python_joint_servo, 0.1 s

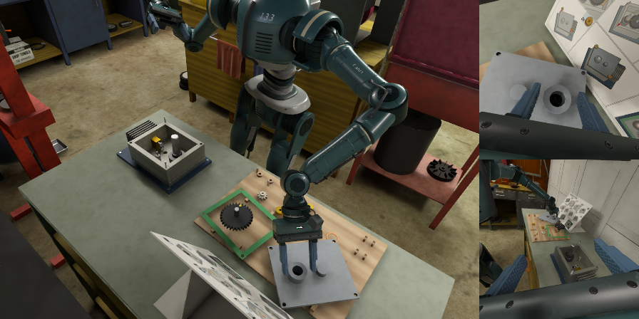R joints -1 43 34 135 -59 82 -57, 307 -213 347, 26 93 -25, 90 -14 41, 110. L joints 80 74 -107 87 -137 57 94, 486 593 71, 35 54 -77, 84 -54 0, 60. Torso joints 475. Base. Camera 869 782 800, -49 -54 -69, -76 65 3
right.servo_j([-0.019, 0.753, 0.600, 2.359, -1.033, 1.434, -0.992])
right.gripper.move(0.110)
left.servo_j([1.394, 1.299, -1.866, 1.514, -2.391, 1.001, 1.636])
left.gripper.move(0.060)
torso.move(0.475)
base.move(0.000, 0.000, 0.000)

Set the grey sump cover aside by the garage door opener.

right.servo_j([-0.019, 0.753, 0.601, 2.359, -1.032, 1.434, -0.992])
left.servo_j([1.362, 1.282, -1.871, 1.495, -2.409, 0.977, 1.667])
